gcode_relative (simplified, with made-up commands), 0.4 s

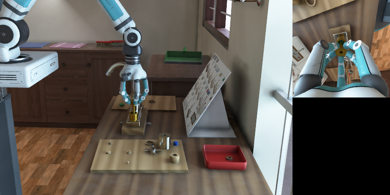R 517 52 935, 0 0 -100, -42 91 0, 26, tips 0 -21 146, 21 -6 147, 12 17 146, -13 17 146, -21 -7 146. Base. Camera 678 -1242 1352, -8 95 -30, 100 8 0

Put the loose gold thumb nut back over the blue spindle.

G91 G1 X0.1 Y-0.1 Z-36.9 A0.0 B0.0 C0.0 S11.6
M100 (index) -1.0 -1.2 -1.0
